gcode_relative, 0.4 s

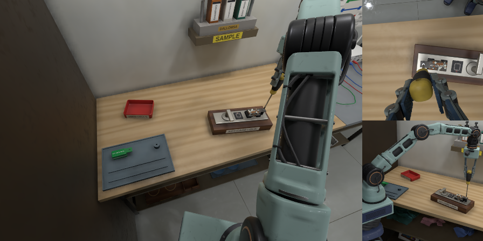R 662 -122 270, -3 -4 -100, -65 76 -1, 31. Base. Head 12 51. Camera -6 151 735, 61 13 -78, 21 -98 0

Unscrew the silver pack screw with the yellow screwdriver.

G91 G1 X1.0 Y-0.9 Z-0.2 A0.1 B0.1 C-19.6 S0.3
